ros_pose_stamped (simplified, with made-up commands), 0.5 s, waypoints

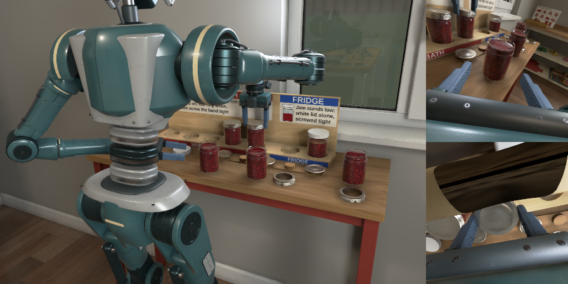R 518 -130 117, 4 0 -100, 0 -100 0, 70. L 262 43 74, 48 -86 -18, -87 -49 -1, 88. Base. Camera -656 -590 531, 82 45 -36, 47 -88 -5
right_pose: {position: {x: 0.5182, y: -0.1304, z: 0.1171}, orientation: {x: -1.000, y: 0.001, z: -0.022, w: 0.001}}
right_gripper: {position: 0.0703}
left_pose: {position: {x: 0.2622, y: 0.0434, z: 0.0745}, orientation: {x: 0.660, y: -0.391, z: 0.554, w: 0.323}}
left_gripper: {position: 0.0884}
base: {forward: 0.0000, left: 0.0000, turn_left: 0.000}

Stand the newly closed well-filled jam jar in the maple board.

right_pose: {position: {x: 0.5230, y: -0.1306, z: 0.1100}, orientation: {x: -1.000, y: 0.000, z: -0.007, w: 0.001}}
right_gripper: {position: 0.0813}
left_pose: {position: {x: 0.2620, y: 0.0435, z: 0.0746}, orientation: {x: 0.660, y: -0.391, z: 0.555, w: 0.323}}
